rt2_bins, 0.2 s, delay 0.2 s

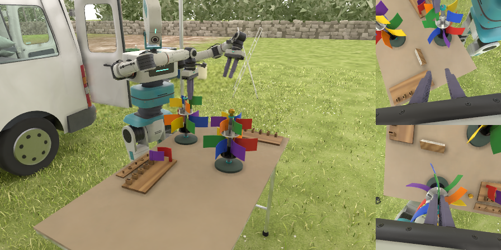R 357 34 1070, 1 0 -100, 31 -95 0, 5. L 399 341 1159, -2 -42 -91, -100 5 1, 38. Base. Camera 1439 -1085 1527, -65 66 -38, 71 70 -1

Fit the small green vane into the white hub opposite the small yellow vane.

0 128 128 123 128 128 128 255 128 128 128 128 128 128 180 128 128 128
